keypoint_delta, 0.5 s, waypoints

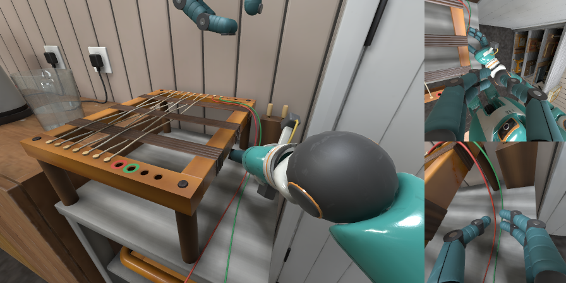R 82 229 306, -7 56 82, 94 32 -13, 14, tips 0 -16 145, 12 15 146, -12 15 146. L 26 -26 237, 48 85 -21, 77 -53 -36, 16, tips 0 17 145, 12 -16 147, -12 -16 147. Base. Head 12 30. Camera 279, 0 50 87, 100 0 0

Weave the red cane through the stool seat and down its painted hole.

R501502504508503497489497500t500505500i500495500m500495500 L500500500503498498496502502t500500501i500500500m500500500 B500500500
